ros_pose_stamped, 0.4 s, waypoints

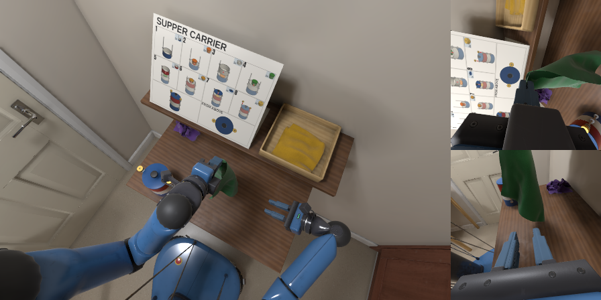R 487 -150 225, 1 89 -46, 100 -1 0, 27. L 487 69 421, 82 0 -58, -58 0 -82, 2. Base. Camera 293 -51 1037, 36 17 -92, 47 -88 2
right_pose: {position: {x: 0.4874, y: -0.1504, z: 0.2246}, orientation: {x: -0.607, y: -0.601, z: -0.369, w: 0.368}}
right_gripper: {position: 0.0273}
left_pose: {position: {x: 0.4871, y: 0.0686, z: 0.4205}, orientation: {x: -0.629, y: 0.628, z: -0.326, w: 0.323}}
left_gripper: {position: 0.0017}
base: {forward: 0.0000, left: 0.0000, turn_left: 0.000}

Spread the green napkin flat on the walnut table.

right_pose: {position: {x: 0.4865, y: -0.1491, z: 0.2253}, orientation: {x: -0.610, y: -0.596, z: -0.372, w: 0.365}}
left_pose: {position: {x: 0.4870, y: 0.0675, z: 0.4202}, orientation: {x: -0.631, y: 0.624, z: -0.330, w: 0.322}}
left_gripper: {position: 0.0026}
base: {forward: 0.0001, left: 0.0000, turn_left: 0.000}
